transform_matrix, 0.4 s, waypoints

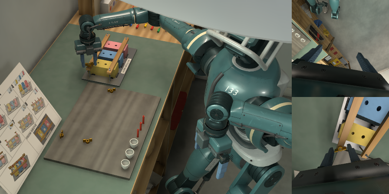R 387 -612 90, 0 0 -100, -99 13 0, 43. L 323 263 345, 0 0 -100, 0 100 0, 110. Base. Camera 879 947 1336, -34 -67 -66, -91 42 4
right matrix: -0.133 -0.991 -0.002 0.387 -0.991 0.133 0.000 -0.612 0.001 0.002 -1.000 0.090; gripper: 0.043
left matrix: -1.000 0.000 0.000 0.323 0.000 1.000 0.000 0.263 0.000 0.000 -1.000 0.345; gripper: 0.110
base: 0.000 0.000 0.000

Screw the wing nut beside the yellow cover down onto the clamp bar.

right matrix: -0.129 -0.992 -0.001 0.384 -0.992 0.129 -0.001 -0.627 0.001 0.001 -1.000 0.096
left matrix: -1.000 0.001 0.000 0.323 0.001 1.000 0.000 0.263 0.000 0.000 -1.000 0.345
